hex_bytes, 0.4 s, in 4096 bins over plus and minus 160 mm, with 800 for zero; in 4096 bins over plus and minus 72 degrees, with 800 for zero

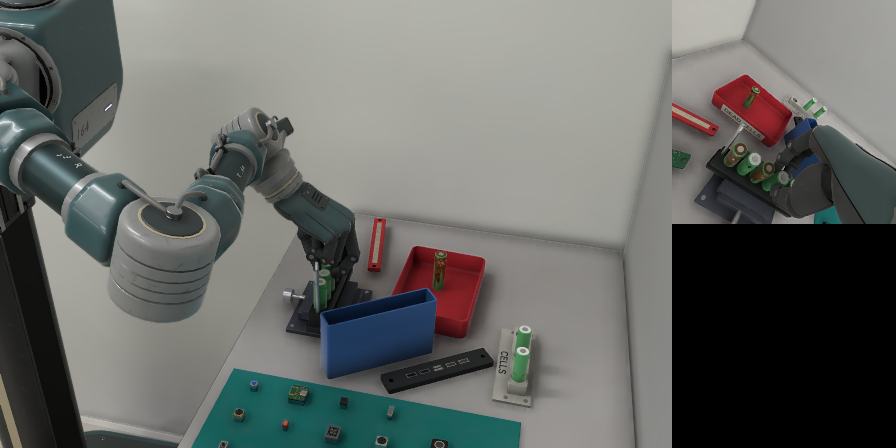R -9 671 947, 1 100 1, 97 -1 -25, 11, tips 15 32 124, 24 58 125, 7 59 126, -10 43 56, -22 42 51. Base. Camera 1568, 0 54 84, 100 0 0

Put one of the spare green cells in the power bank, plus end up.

801804824800800800FFF7F479E81880D82F808805835810800800800800800800800800800
